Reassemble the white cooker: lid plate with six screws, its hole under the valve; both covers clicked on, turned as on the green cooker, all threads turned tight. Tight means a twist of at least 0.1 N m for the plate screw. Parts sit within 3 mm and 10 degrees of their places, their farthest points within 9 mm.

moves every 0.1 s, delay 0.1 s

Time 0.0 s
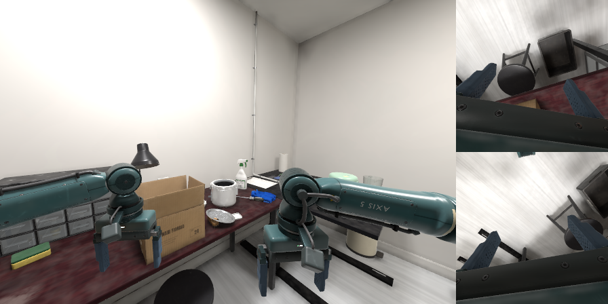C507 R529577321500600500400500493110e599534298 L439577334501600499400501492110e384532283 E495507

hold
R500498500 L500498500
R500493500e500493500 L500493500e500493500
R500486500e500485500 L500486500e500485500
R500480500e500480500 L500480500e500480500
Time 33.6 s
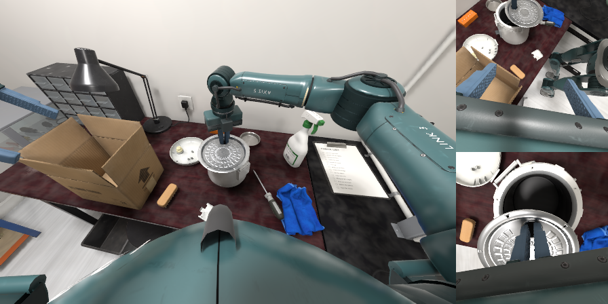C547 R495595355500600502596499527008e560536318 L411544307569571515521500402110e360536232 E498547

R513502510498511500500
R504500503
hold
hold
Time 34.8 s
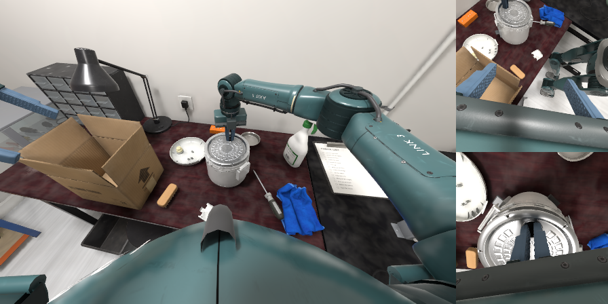C547 R500605368500600500599500511008e555542318 L411544307569571515521500402110e361536232 E498547

R500504500
hold
R500500500
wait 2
R500501500
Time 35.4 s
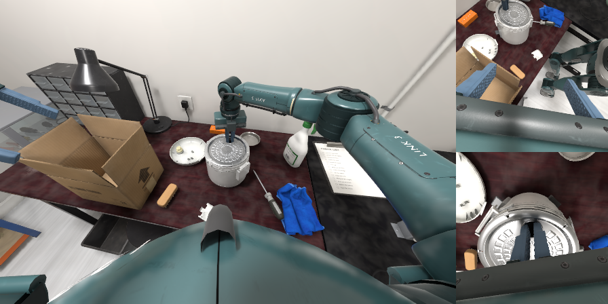C547 R500607368500600501599500511008e555543318 L411544307569571515521500402110e361536232 E498547

R500503500
R500505500
R500505500
hold
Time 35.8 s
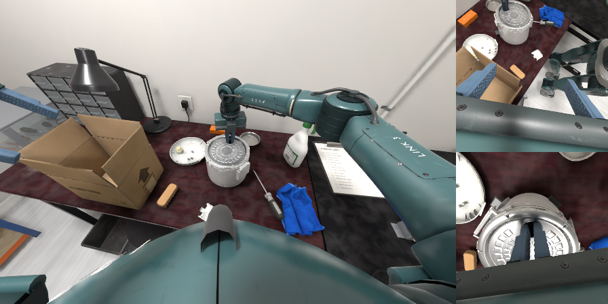C547 R500608368500600500599500511008e554544318 L411544307569571515521500402110e361536232 E498547

R500500500
hold
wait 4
R500500500500500500495
hold
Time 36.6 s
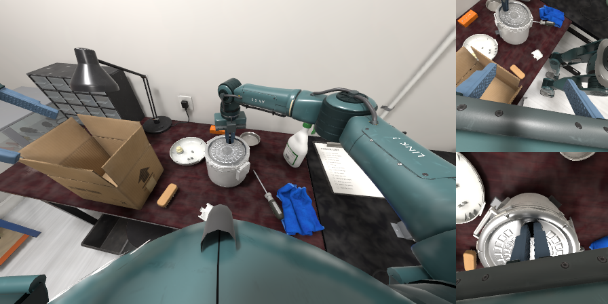C547 R500608368500600500599500511008e554544318 L411544307569571515521500402110e361536232 E498547

hold
hold
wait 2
R500493500
R500487498
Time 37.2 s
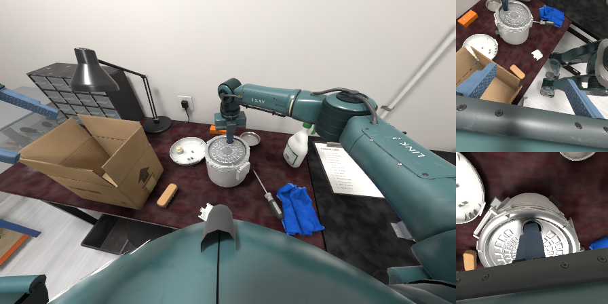C547 R500608368500600500599500511000e554544318 L411544307569571515521500402110e361536232 E498547

R498487490
R496493481
R495499475
R494502473
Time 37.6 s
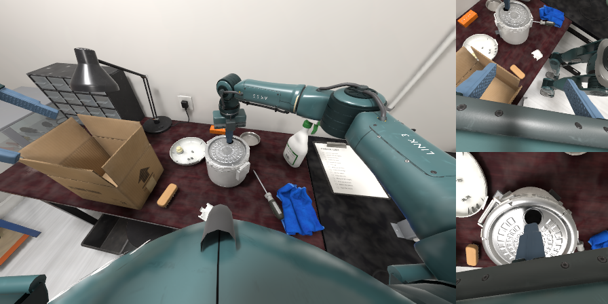C547 R499604364500600501599500511000e557541318 L411544307569571515521500402110e361536232 E498547

R496505481
R498507491
R499508497
R500508499
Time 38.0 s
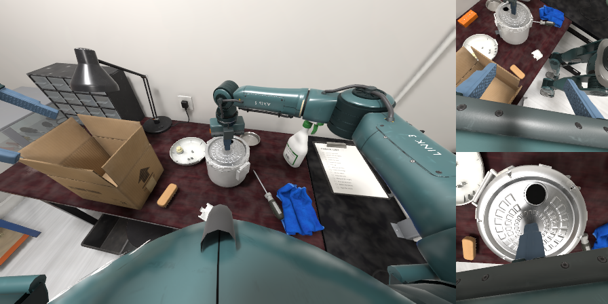C547 R497606356500600501599500511000e560542318 L411544307569571515521500402110e361536232 E498547

R500507500
R500506501
R500509501
R500512500
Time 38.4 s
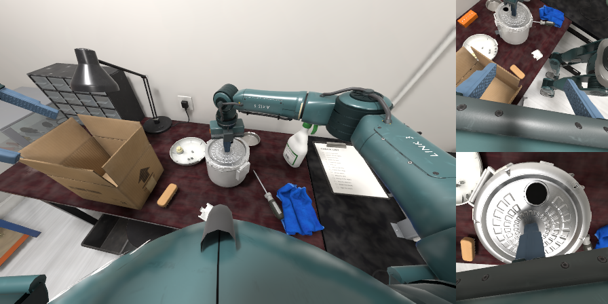C547 R497607356500600501599500511000e560543318 L411544307569571515521500402110e361536232 E498547

R500514500
R501516500
R501517500
hold
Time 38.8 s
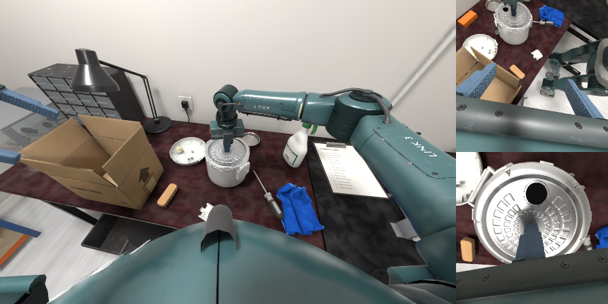C547 R497608356500600501599500511000e560543318 L411544307569571515521500402110e360536232 E498547

R500516501
hold
R500512501
R502494500
R504475498500499500500
R512467494504494502500
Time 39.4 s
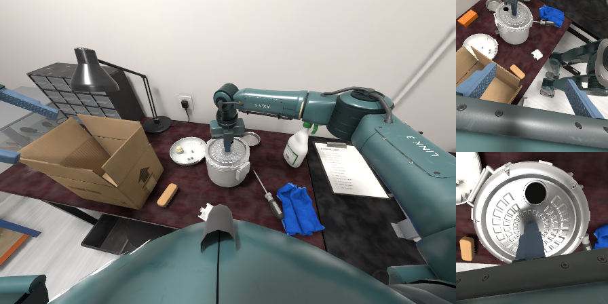C547 R497605355500600500599500511000e561543317 L411544307569571515521500402110e361535231 E498547

R521476488507488503500
R526486486508485504500
R528489486508484505500
R529489484508484505500
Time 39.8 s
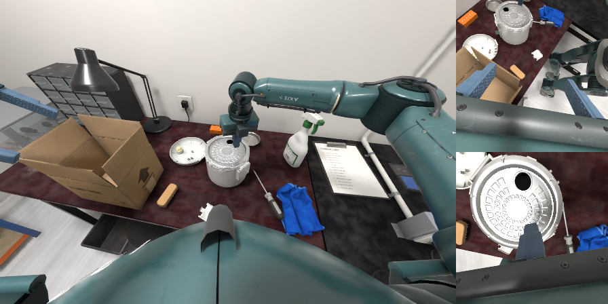C547 R506596350494599510596503528000e574537315 L411544307569571515521500402110e361536232 E498547

R528489484507484504500
R528489484507484504500
R528490484508484505500
R529490483508484505500
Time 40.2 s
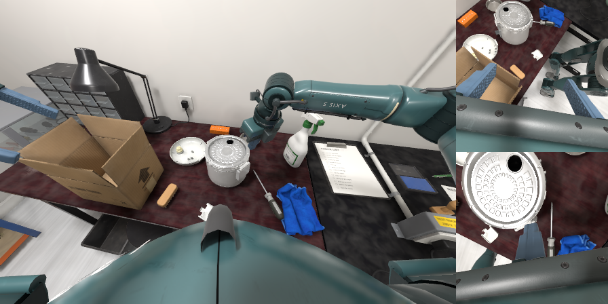C547 R518591343484597520586504551000e594536306 L411544307569571515521500402110e361536232 E498547

R529489483508485504500
R528489484508485504500
R527490483507484505500
R527489482506484507500
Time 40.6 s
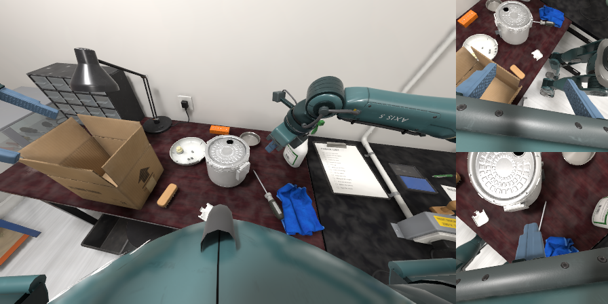C547 R531586336472592527571501570000e612536291 L411544307569571515521500402110e361536232 E498547

R527489482505485508500
R527489482504484508500
R527489482503484508500
R527489482503484509500
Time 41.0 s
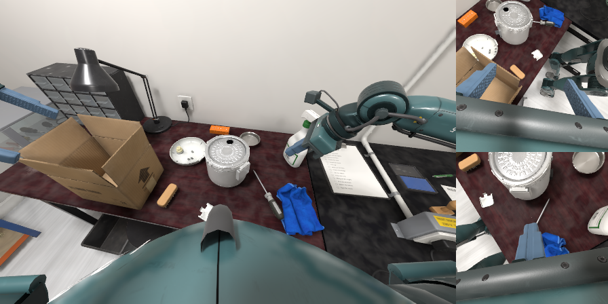C547 R543581327456586525553502585000e624537270 L411544307569571515521500402110e361536232 E498547

R527489482504484509500
R527488481504484509500
R528488480504484509500
R528488481504484509500
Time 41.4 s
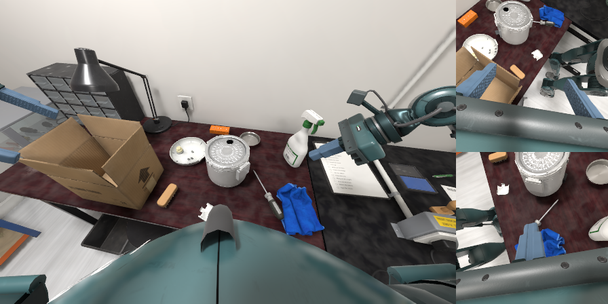C547 R554576319440578518531503595000e630537250 L411544307569571515521500402110e361536232 E498547

R526489482504484508500
R515494489502490505500
R505498496
hold
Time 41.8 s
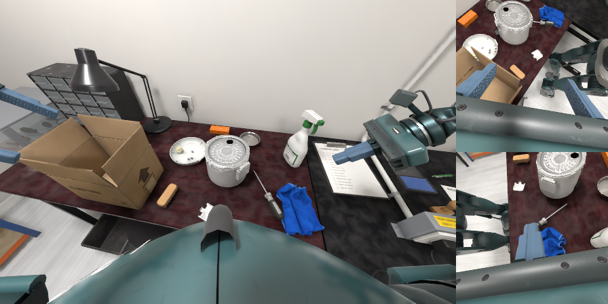C547 R563572313430571510514500599000e630536238 L411544307569571515521500402110e360536232 E498547

hold
hold
B500500494
B499500484
B499501472
